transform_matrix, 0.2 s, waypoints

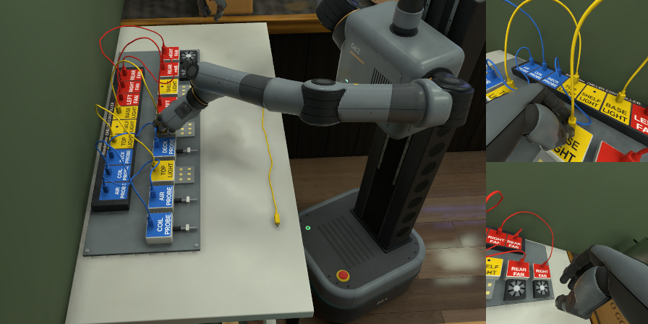R 357 -469 223, 5 -13 -99, 50 -86 14, 19, tips 17 29 124, 25 64 125, 6 65 125, -13 40 67. L 613 -273 52, 20 -58 -79, -90 -43 9, 0, tips 16 -42 122, 25 -61 127, 6 -42 119, -14 -43 56. Base. Camera 896 770 1040, -31 -60 -74, -89 46 0
right matrix: 0.866 0.498 0.050 0.357 0.500 -0.856 -0.132 -0.469 -0.024 0.139 -0.990 0.223; gripper: 0.019; thumb: 0.017 0.029 0.124; index: 0.025 0.064 0.125; middle: 0.006 0.065 0.125; ring: -0.013 0.040 0.067
left matrix: 0.387 -0.900 0.202 0.613 -0.691 -0.428 -0.583 -0.273 0.611 0.086 -0.787 0.052; gripper: 0.000; thumb: 0.016 -0.042 0.122; index: 0.025 -0.061 0.127; middle: 0.006 -0.042 0.119; ring: -0.014 -0.043 0.056
base: 0.000 0.000 0.000

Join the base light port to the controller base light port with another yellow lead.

right matrix: 0.866 0.498 0.049 0.358 0.500 -0.856 -0.132 -0.469 -0.024 0.138 -0.990 0.223; index: 0.025 0.064 0.124
left matrix: 0.392 -0.897 0.203 0.612 -0.690 -0.433 -0.580 -0.274 0.608 0.087 -0.789 0.055; thumb: 0.025 -0.086 0.091; index: 0.022 -0.023 0.108; middle: 0.006 -0.027 0.108
